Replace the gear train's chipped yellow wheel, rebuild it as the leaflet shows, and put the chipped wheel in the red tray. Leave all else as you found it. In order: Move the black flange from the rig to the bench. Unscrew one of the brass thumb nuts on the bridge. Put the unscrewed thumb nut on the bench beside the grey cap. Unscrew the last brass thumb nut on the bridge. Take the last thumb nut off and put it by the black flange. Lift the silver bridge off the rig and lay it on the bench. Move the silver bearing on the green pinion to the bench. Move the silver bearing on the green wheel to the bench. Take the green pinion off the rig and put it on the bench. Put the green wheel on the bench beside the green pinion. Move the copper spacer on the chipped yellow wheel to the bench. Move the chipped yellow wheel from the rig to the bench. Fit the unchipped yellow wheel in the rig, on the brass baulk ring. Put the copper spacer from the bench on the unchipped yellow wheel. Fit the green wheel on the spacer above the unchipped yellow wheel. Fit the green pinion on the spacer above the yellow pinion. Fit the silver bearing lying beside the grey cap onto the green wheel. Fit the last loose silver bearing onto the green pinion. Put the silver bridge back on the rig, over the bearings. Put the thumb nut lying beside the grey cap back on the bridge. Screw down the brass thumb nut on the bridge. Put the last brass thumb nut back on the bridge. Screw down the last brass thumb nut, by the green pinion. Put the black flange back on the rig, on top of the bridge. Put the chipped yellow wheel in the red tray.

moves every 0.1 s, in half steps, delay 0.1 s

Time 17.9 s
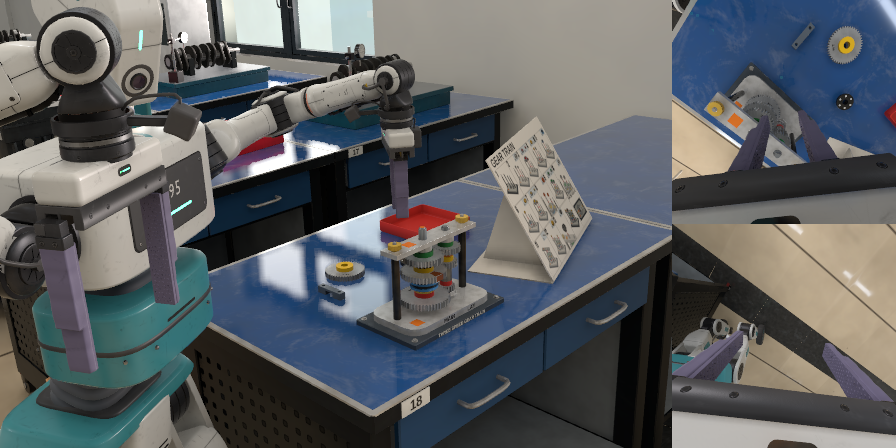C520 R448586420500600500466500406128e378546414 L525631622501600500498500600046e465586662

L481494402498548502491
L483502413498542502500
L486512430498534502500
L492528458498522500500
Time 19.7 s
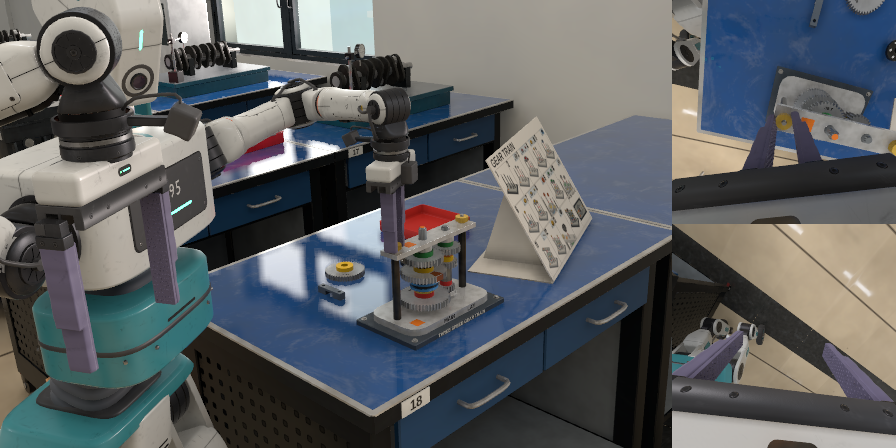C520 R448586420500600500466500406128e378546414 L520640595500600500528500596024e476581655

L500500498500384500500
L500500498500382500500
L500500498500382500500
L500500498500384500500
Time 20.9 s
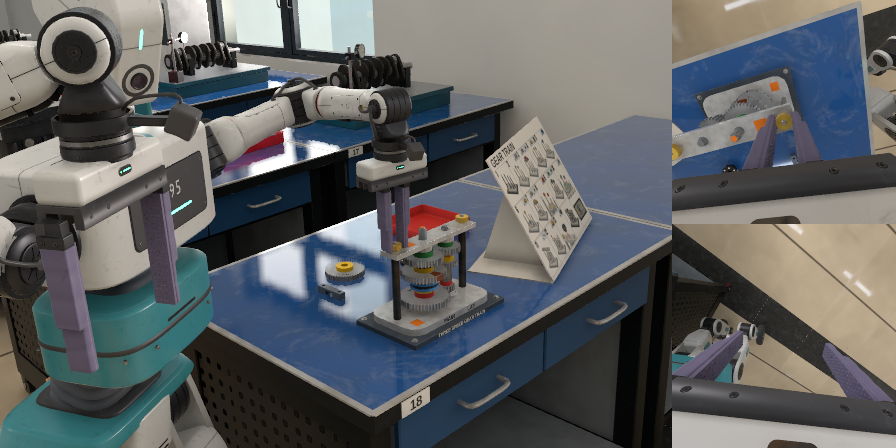C520 R448586420500600500466500406128e378546413 L520639595500600500432500426024e476580655

L498498500500384500500
L498498500500382500500
L498498498500382500500
L498498498500384500500e500494498
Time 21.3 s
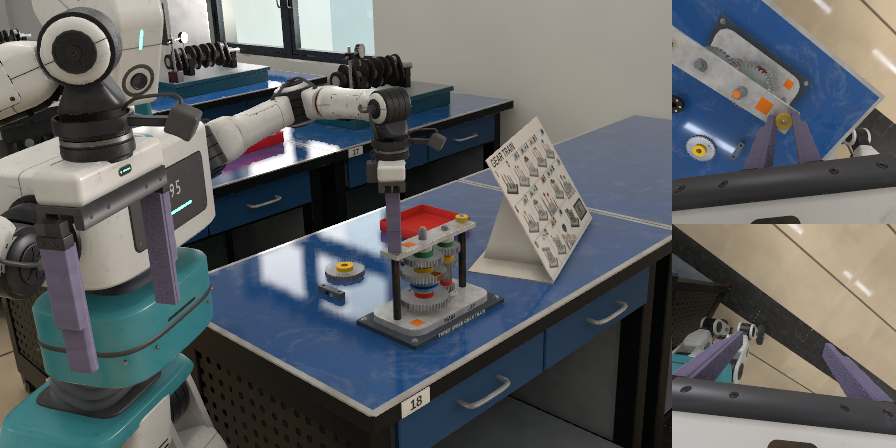C520 R448586420500600500466500406128e378546414 L520639595500600500504500400024e476580655

L498498498502384500500
L498498498502382500500
L498498498500382502500
L498498498500384502500
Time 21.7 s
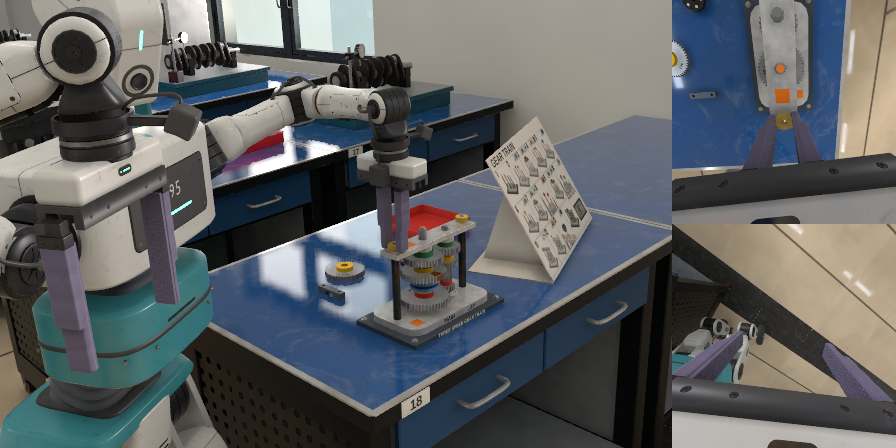C520 R448586420500600500466500406128e378546414 L520639596500600500587500451024e476580655

L498498498500384500500e500492498
L498498498500392500512
L498498498500434500500
L498500498500488500500
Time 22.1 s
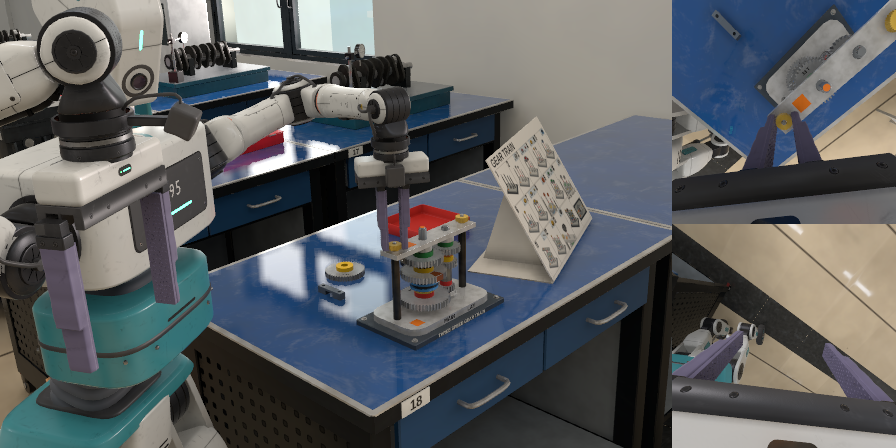C520 R448586420500600500466500406128e378546414 L520639595500600500598500521036e476579655

L500500500500550500500
L500500500500596500500
L500500500500612500500
L500500500500616500500
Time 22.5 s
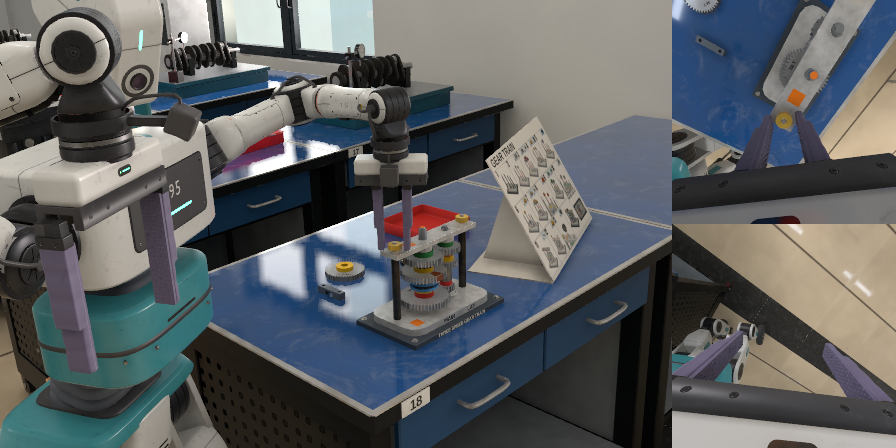C520 R448586420500600500466500406128e378546414 L520639595500600500593500463036e476580655

L500500500500618500500e498496502
L500500502500616500500
L500500500500616500500
L500502500500616500500
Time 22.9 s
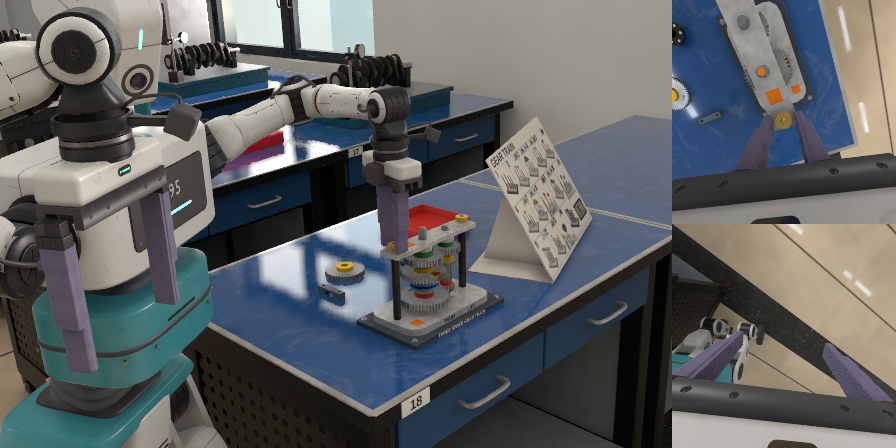C520 R448586419500600500466500406128e378546413 L520639595500600500540500408036e476579655

L502500500500616500500
L500500500500616500500
L500498500500618500500e498496502
L500500500500618500500
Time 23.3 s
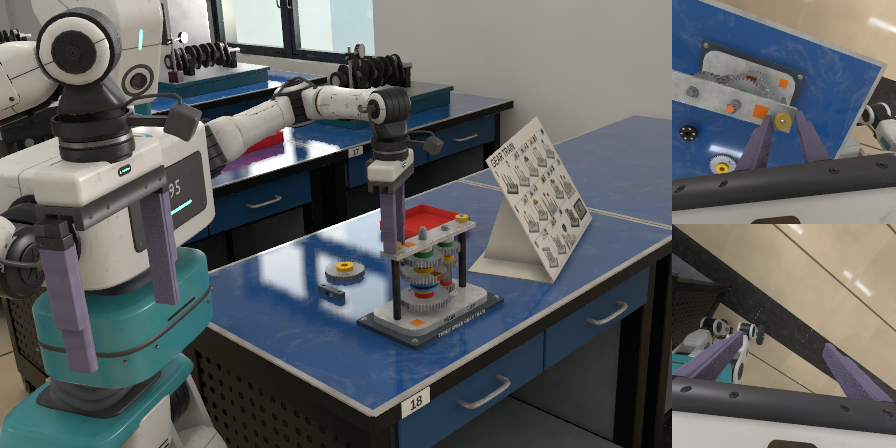C520 R448586419500600500466500406128e378546413 L520639595500600500443500418036e476580655

L500500500500616500500
L500502500500616502500
L500500500500616500500
L500500500500616500500
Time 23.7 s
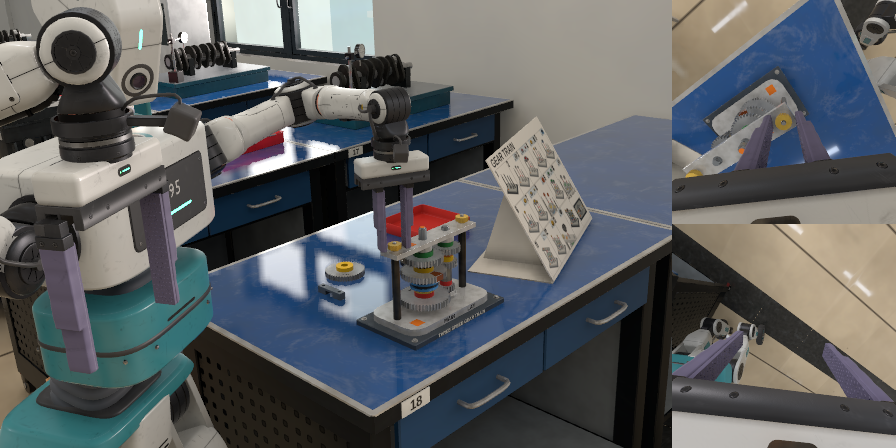C520 R448586419500600500466500406128e378546413 L520639595500600500400500492036e476581655

L500498500500616500500e500496498
L500500500500616500500
L500500500498618500500
L500500500500618502500
